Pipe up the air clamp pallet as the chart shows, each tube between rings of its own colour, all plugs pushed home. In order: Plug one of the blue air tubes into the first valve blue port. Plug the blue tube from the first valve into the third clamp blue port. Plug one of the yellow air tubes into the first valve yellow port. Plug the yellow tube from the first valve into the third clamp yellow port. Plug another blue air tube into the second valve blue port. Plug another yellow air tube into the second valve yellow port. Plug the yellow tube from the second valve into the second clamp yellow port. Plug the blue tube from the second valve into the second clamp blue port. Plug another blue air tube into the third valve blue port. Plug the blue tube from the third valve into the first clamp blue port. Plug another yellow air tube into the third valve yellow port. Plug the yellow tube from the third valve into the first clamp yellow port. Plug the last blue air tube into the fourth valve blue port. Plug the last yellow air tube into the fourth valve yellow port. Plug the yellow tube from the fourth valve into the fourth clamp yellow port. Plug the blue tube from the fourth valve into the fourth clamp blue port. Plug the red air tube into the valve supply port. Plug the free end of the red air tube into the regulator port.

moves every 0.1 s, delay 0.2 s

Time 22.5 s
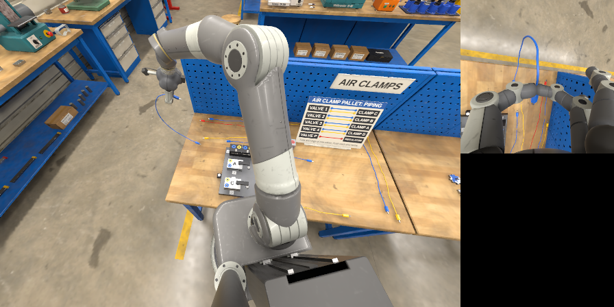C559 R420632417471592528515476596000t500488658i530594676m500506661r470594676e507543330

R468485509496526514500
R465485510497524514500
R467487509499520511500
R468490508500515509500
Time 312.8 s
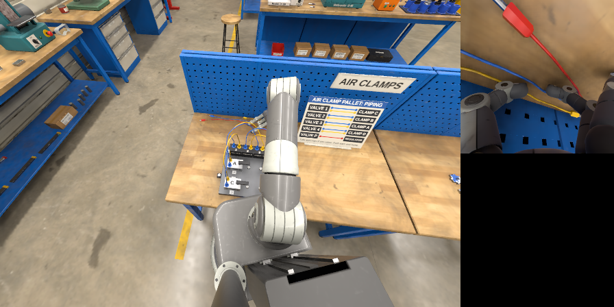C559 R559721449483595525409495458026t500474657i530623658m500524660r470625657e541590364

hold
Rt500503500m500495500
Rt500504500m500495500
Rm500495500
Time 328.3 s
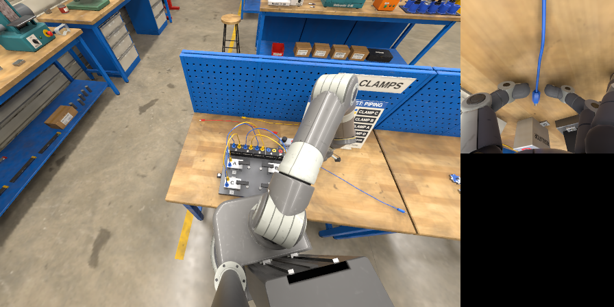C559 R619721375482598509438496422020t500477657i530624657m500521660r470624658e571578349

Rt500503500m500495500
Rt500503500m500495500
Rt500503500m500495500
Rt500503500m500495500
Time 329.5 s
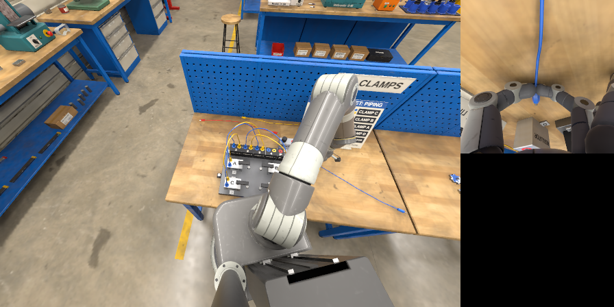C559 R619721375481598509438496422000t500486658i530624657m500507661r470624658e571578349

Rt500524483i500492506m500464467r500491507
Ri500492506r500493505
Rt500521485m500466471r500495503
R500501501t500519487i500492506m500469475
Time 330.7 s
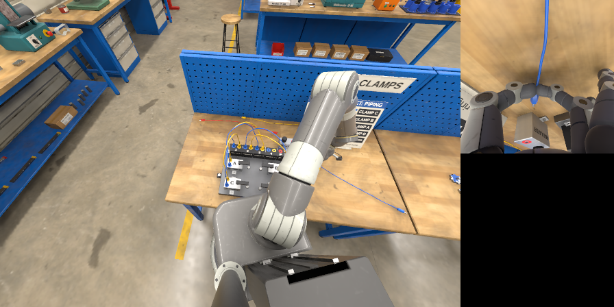C559 R618715375481598509438495422000t500487658i530610669m500506661r470610669e569572347

R500492500i500503498r500505496
R500497500t500504498i500504497r500506495
Ri500505496
Ri500503498m500492495
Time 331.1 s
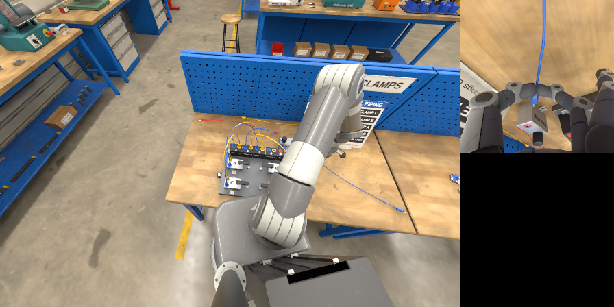C559 R619709375481598509438495422000t500487658i530610668m500506661r470613667e568569346

Rt500505497i500501499m500491495
Ri500499501m500491494r500504497
Rt500506497i500498502m500490494
Rt500506496i500497502m500489493r500503498
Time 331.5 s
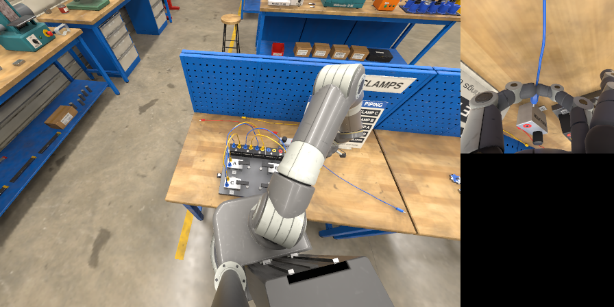C559 R619709375481598509438495422000t500487658i530613666m500506661r470614666e568569346

Rt500507496r500501499
Ri500499500m500488492r500499500
Rt500506497i500498501m500491494
Rt500504498i500501500m500493496r500498501
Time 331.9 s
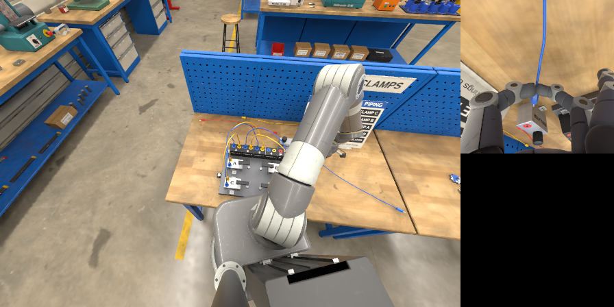C559 R619709375481598509438495422000t500487658i530610668m500506661r470615665e568569346

R500499499499502501500i500502498r500498501
R500496497498505503500i500503498r500499501
R499492495496509505500t500505497m500492495r500499501
R499488493493513508500i500501499m500491494
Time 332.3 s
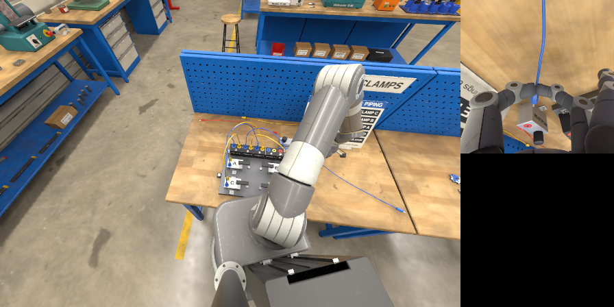C559 R618709374480598508435493424000t500487658i530611667m500506661r470613666e569569346

R498483489491517511500t500506497m500490494
R498480485489521513500t500506496
R497478483487523513500t500507496m500489493
R495479482485523513500i500501500
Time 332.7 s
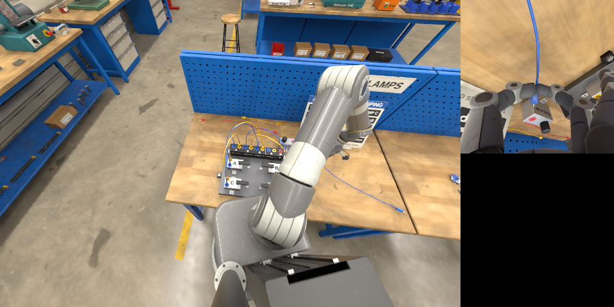C559 R617702369466594502421473445000t500487658i530612666m500506661r470613666e572569344

R493481482484523513500
R493482480483522512500t500505497i500501499m500491494r500501499
R492483480482521512500t500504498i500501499m500493496r500502498
R492485481481521511500i500503498r500503498
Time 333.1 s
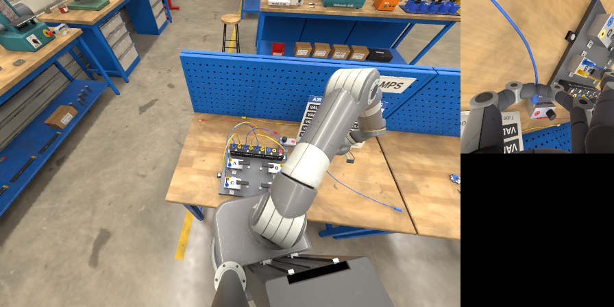C559 R614693361450586495415450485000t500487658i530613666m500506661r470613666e576570341

R492487485480521511500i500503498r500503498
R492489488479520512500t500505497m500492495
R490492493479519512500m500491495
R488494499479518512500t500506497m500490494
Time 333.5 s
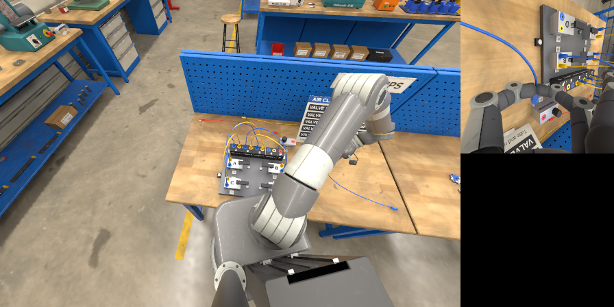C559 R611686353434574490426438528000t500487659i530616664m500506661r470616664e583573339

R482494505478517512500i500499500r500499500
R476494512477517512500t500504498m500493496
R467496519476515512500i500501499r500501499
R457498525476513513500
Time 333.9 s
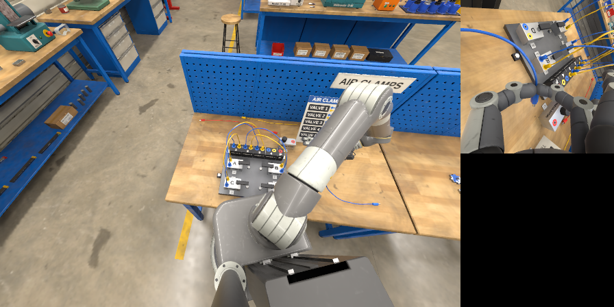C559 R602683356419558487450444566000t500487659i530615664m500506661r470615664e588578338

R451501529477511512500t500505497m500492495
R449505531479509511500t500504497
R448508530481508511500t500504498m500493496
R448509529482507510500i500501500r500501500
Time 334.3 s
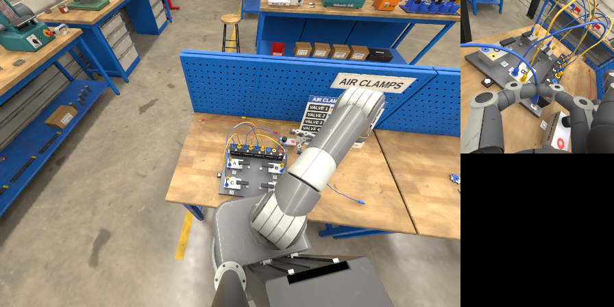C559 R582683368409538485471465589000t500487659i530617663m500506661r470617663e588585342

R453508525484506509500
R463505519487505507500t500505497m500492495
R471504515489504506500t500504498i500499501m500493496r500500499
R474503513491503505500i500500499r500502498
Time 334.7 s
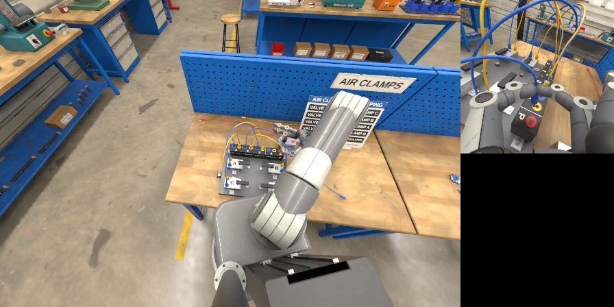C559 R561686378403521485482485597000t500487659i530618663m500506661r470618663e586592346

R481502510493502503500i500501499r500501499
R491501504i500500499m500492495r500499500
Ri500499501m500493496r500497502
hold
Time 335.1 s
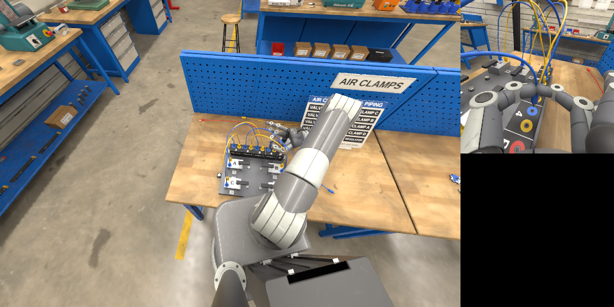C559 R553686382402515486485495599000t500487659i530618662m500506661r470619662e585595348

Rt500505497i500498502m500492495r500498502
R501500500500501501500i500496503m500491495r500497503
R503503499t500506497i500496503m500490494r500496503
R505505499499500502500t500504498m500493496
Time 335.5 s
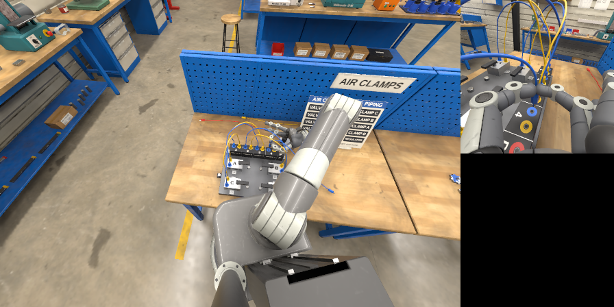C559 R553686382402514487486494599000t500487659i530616664m500506661r470616664e585596348

R505506500498500502500i500499500r500499500
R504507500499500502500i500501499r500502499
R500507499
R496506499t500505497m500492495
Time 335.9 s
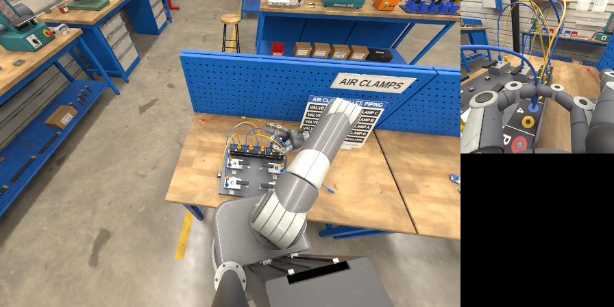C559 R555689382402511486486496599000t500487659i530613666m500506661r470613666e588600347

R494505500i500499501m500491495r500498501
R496505500i500498501m500491494r500499500
R498505500t500504498i500499501m500493496
R500504500i500501499
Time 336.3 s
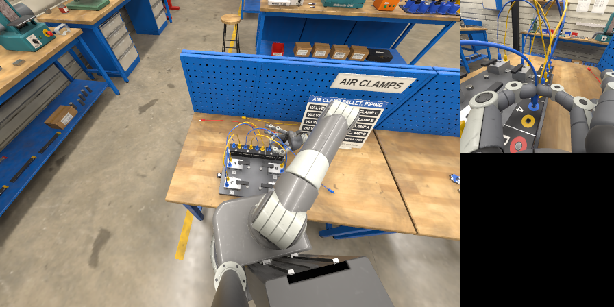C559 R554692382402511486486495599000t500487659i530613666m500506661r470613666e587602348

R500504500r500501499
R501504500i500502499r500502499
Ri500502499
R500502500i500502499r500502499
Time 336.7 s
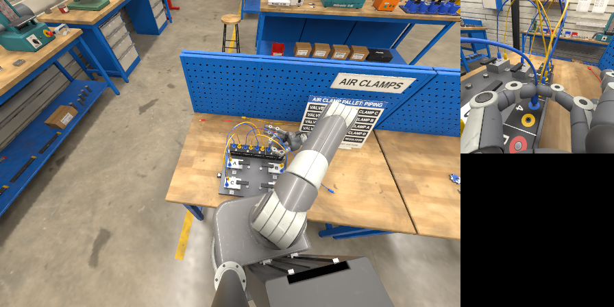C559 R554693382402511486486495599000t500487659i530614665m500506661r470614665e587604348

Ri500501499r500501499
Ri500502499r500501499
hold
R501502500500500499500i500501499r500501499
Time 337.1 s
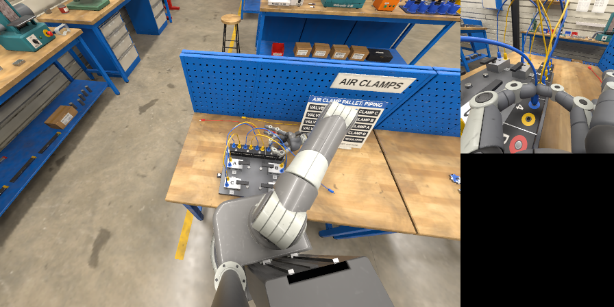C559 R553693382402511486486495599000t500487659i530617664m500506661r470616664e587604348

R500502500501500497500i500502498r500501499
R500502500502500496500
R500503500503500496500i500501499
R500503500503500495500
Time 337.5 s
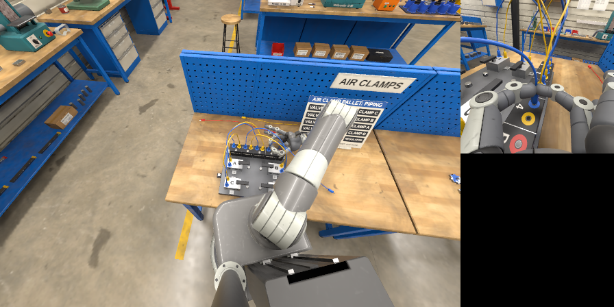C559 R553693382402515487486494599000t500487659i530619662m500506661r470617663e585601349

R501504500502500495500i500499501
R500504501502500496500
R501505500502500496500t500505497i500499501m500492495
R501505500503500495500i500498501m500491495r500499501
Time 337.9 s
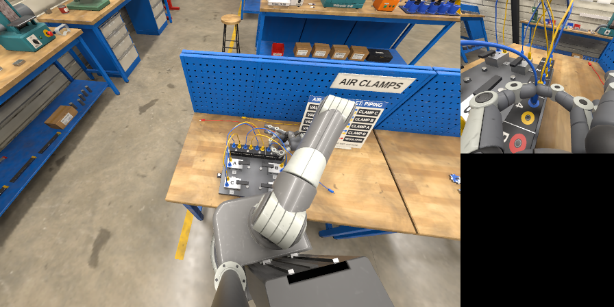C559 R553693382403521487485491598000t500487659i530619662m500506661r470618662e582597351

R500505501503500495500i500498501m500491494
R500506501502500495500t500506497i500498501m500490494r500498502
R501507500502500496500t500506496i500499501m500489493
R501506501503500496500t500507496i500499501
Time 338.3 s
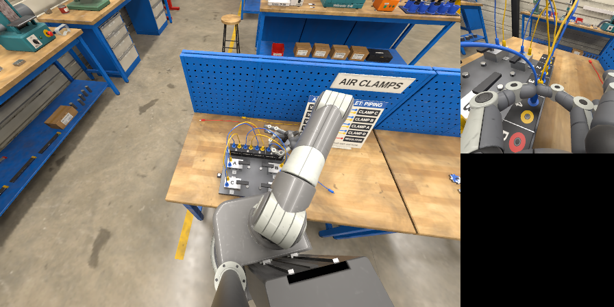C559 R553694382405528488484488598000t500487658i530616664m500506661r470617663e578593352

R501504501503500495500m500488492r500498501
R501505500502500495500t500508496i500498501m500487492r500498501
R501506501502500496500t500508495i500498501m500486491
R501509501r500499501
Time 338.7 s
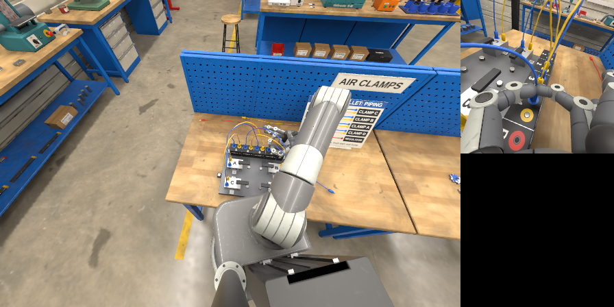C559 R553695382407535489483485597000t500487658i530615665m500506661r470614665e575590353

R501512501t500509495i500499501m500485490
R502513501500501499500t500509495m500484490r500499501
Rt500509495i500499501m500483490r500498501
R502513502t500510495i500498501r500498501
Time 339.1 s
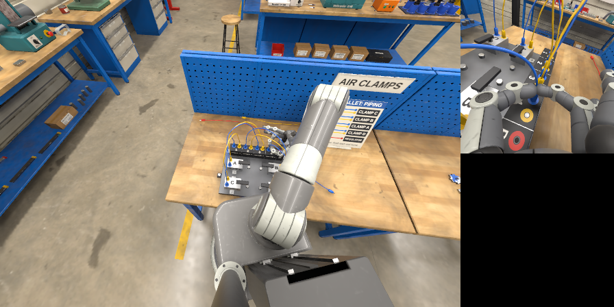C559 R553695383407537490483483597000t500487657i530613666m500507660r470613666e574589354

Ri500498501m500482489
Rt500510494m500481488r500499501
Rt500511494i500499501
Rm500480487r500499501
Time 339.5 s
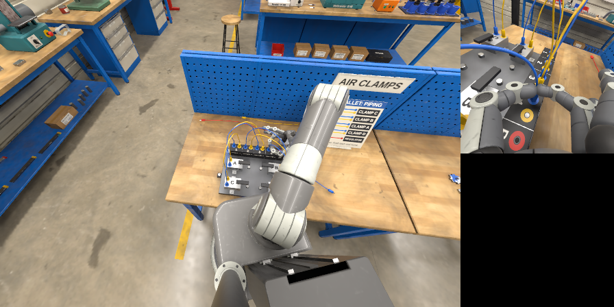C559 R553695383408537490483483597000t500488657i530611667m500507660r470611667e574588354

Ri500499501m500479487r500498501
Rt500512493i500498501m500479486
Ri500498501m500478486r500498501
Rt500513492i500498501m500477485
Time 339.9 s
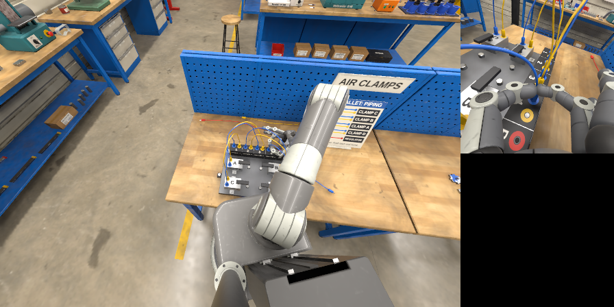C559 R553695382408537490483483597000t500488657i530610668m500507660r470609668e574588354

R503512502m500478485
R503508502t500506496i500504497m500488491r500504497
R503504502t500494499i500511493m500505497r500511492
R502502502t500487501i500513491m500516500r500513490
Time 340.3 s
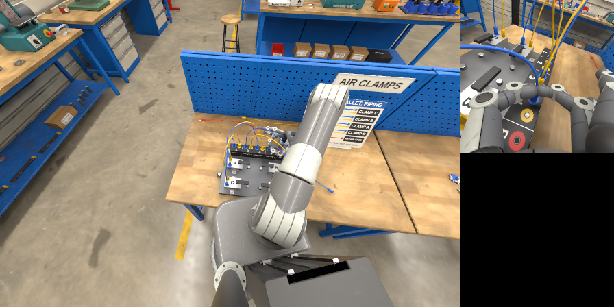C559 R553695382408537490483484597000t500488657i530609668m500507660r470609668e574588354

R503499501t500486501i500511491m500518500r500510492
Rt500486502i500506494m500515502r500507495
R502498500t500497501m500503501
R507498502t500493501m500507500
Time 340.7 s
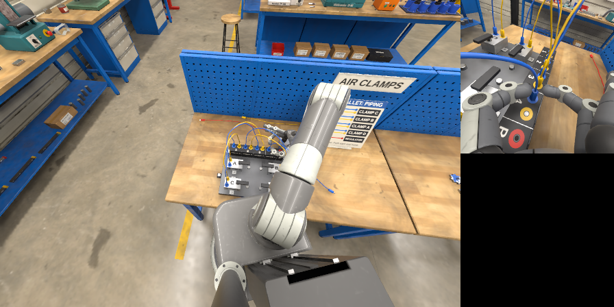C559 R553694382408537490484484597025t500475658i530622659m500523660r470623658e573588352

R516499506t500493501m500506500
R528499514t500494500
R535497523501499499500m500503500
R534495536504498497500
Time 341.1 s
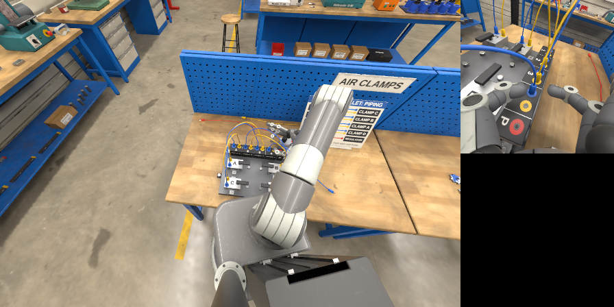C559 R561693385408537490483484597037t500469658i530624657m500529660r470625657e578591351

R527493543508496493500
R508489538515492488500
R490487530521488485500
R482488526523486484500
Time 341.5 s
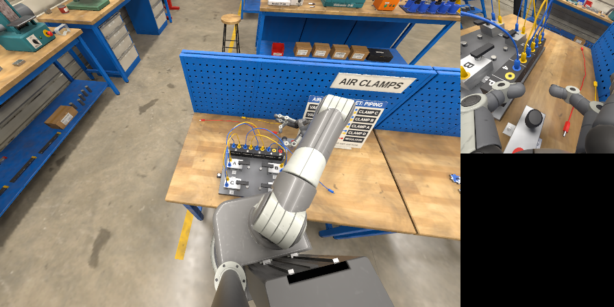C559 R571690401413548489474474593039t500468658i530624657m500530660r470624657e579596351

R484493525524486484500
R488499526524486485500
R490504528524485486500
R492510531524483487500
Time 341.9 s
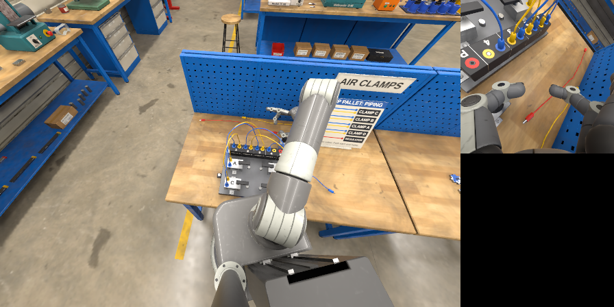C559 R565688413428569493447453571040t500468658i530624657m500530660r470624657e562583356

R495515532523483487500
R497519533522483486500
R497521533522483485500
R497521532521483483500
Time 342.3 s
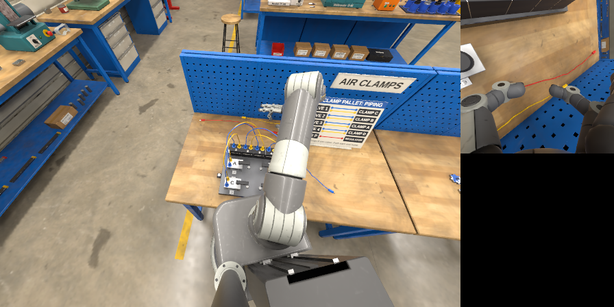C559 R563694427444583503423447535040t500468658i530624657m500530660r470624657e551583359

R499520531520483482500
R500521531520484481500
R500522530519485481500
R499519526516487482500
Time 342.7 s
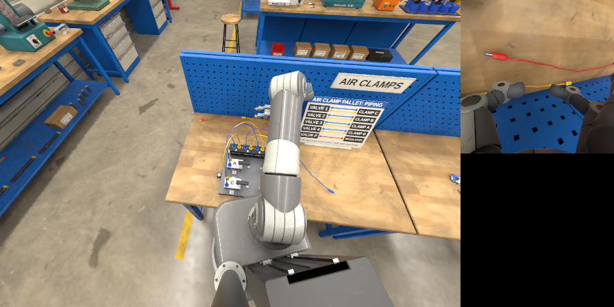C559 R563703442464591518407464497040t500468658i530624657m500530660r470624657e539586363

R499516522513489483500
R499512516509493488500
R500509510505496492500
R501504504503498496500
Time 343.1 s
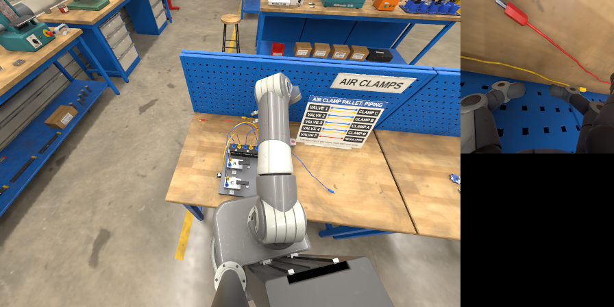C559 R563710452481593531404488476040t500468658i530624657m500530660r470624657e530589364

hold
hold
hold
hold
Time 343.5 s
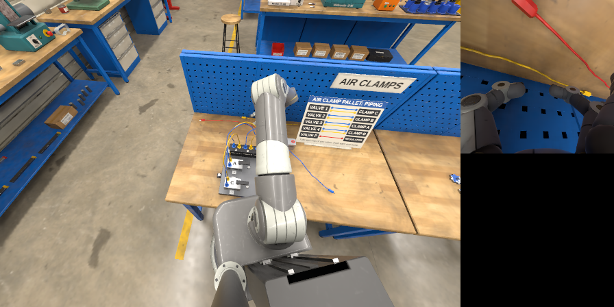C559 R563711453484593533404493474040t500468658i530624657m500530660r470624657e528590364

R499502500
R499507500
R499513500
R499518500
R498520499
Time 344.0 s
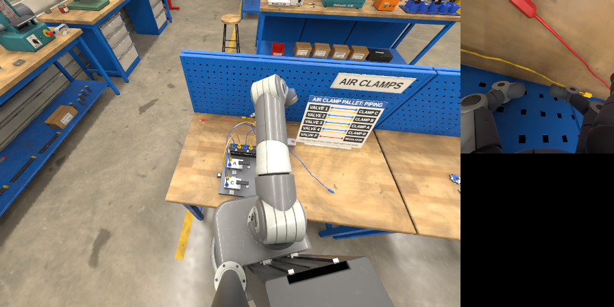C559 R563714453484593533404492474040t500468658i530624657m500530660r470624657e529592365

R499516499
R500511499
R500505500
hold
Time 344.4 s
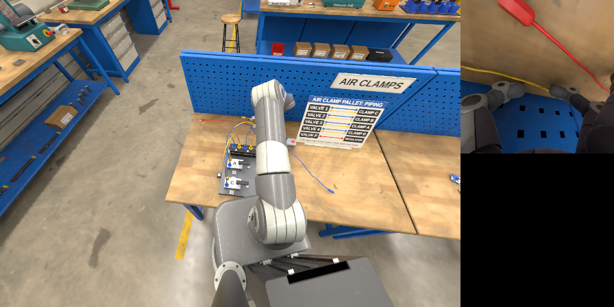C559 R562721453484593533404493474039t500468657i530624657m500530660r470624657e529596366

Rt500499501
Rt500505501m500496500
Rm500495500
Rm500495500
Rm500495500
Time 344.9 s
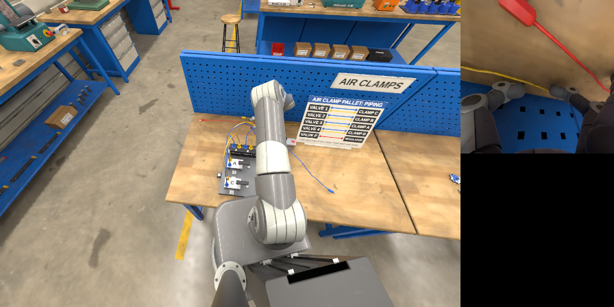C559 R563721453484593533404493474036t500470657i530624657m500529660r470624657e529596366

Rt500502501m500495500
Rm500495500
Rt500503500m500495500
Rt500503500m500495500
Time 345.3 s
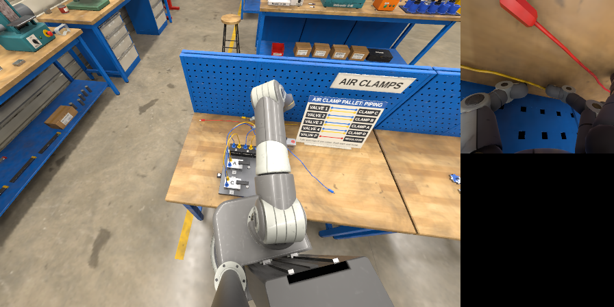C559 R563721453484593533404493474026t500473658i530624657m500523660r470624657e529596366

Rt500504500m500495500
Rt500504501m500495500
Rt500504501m500495500
Rt500504501m500495500
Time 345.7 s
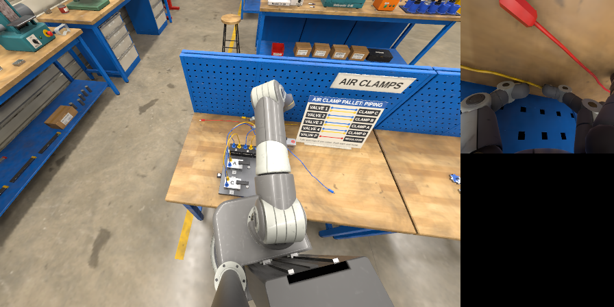C559 R563721453484593533404493474018t500476657i530624657m500517660r470624657e529596366

Rt500504500m500495500
Rt500504500m500495500
Rt500504500m500495500
Rt500504501m500495500
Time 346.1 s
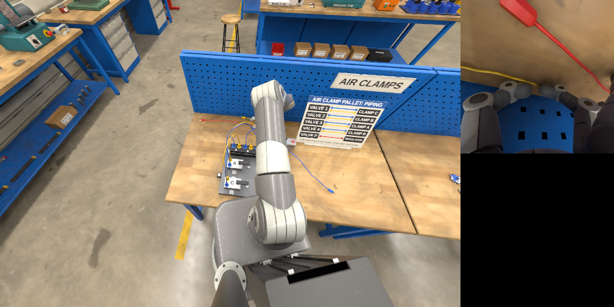C559 R563721453484593533404493474008t500480657i530624657m500511660r470624657e529596366

Rt500504501m500495500
Rt500505500m500494499
Rt500505500m500499499
Rt500505500m500500499
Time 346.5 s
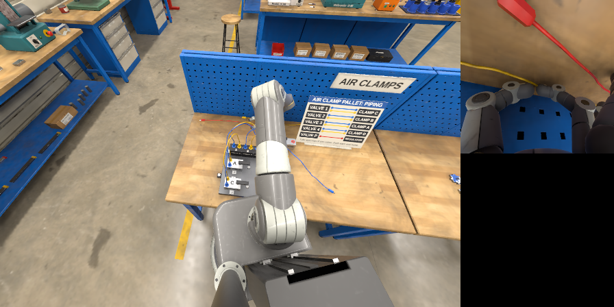C559 R562721453484593533404493474001t500484658i530624657m500508661r470624657e529596366

Rt500504497i500500501m500491495
Rt500513492i500498502m500476484r500497503
Rt500520485i500493506m500465471r500493506
Rt500523483i500493506m500463467r500491508
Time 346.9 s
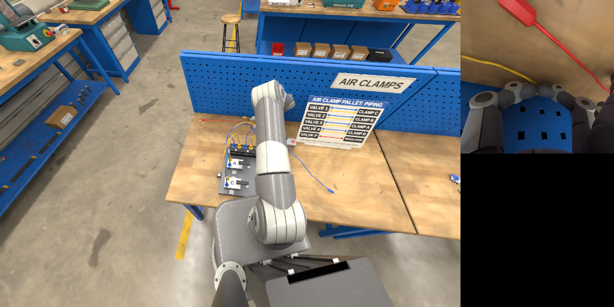C559 R562721453484593533404493474000t500487657i530625656m500507660r470624657e529596366

Ri500492506r500492506
Rt500523483i500492506m500463466r500492506
Ri500492506r500494505
R501503500t500524482i500492506
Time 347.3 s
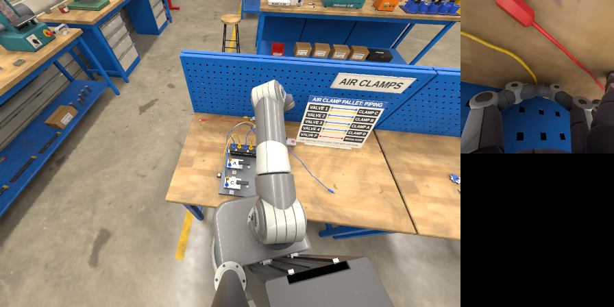C559 R562721453484593533404492474000t500488657i530619662m500505660r470613667e529596366

Rr500499500
Ri500492506r500498501
Rm500462465r500495503
Rr500494503
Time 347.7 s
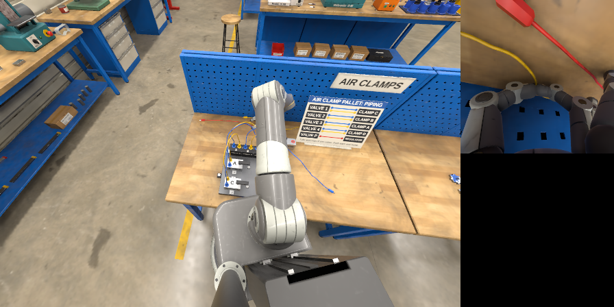C559 R562721453483593533404491474000t500488657i530617663m500505661r470608670e530596366

Ri500492506r500495503
Rr500496502
Rr500496502
Rr500497501
Rr500497501
